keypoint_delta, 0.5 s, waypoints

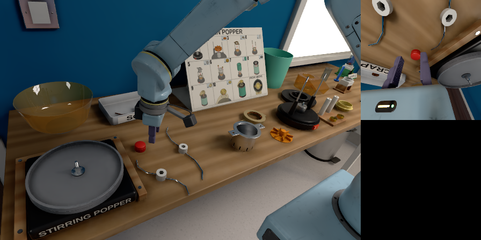R -31 366 440, 0 100 0, -14 0 -99, 37. Camera 440, 6 57 82, 99 -11 0

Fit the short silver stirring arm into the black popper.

R524511418516500494482500504
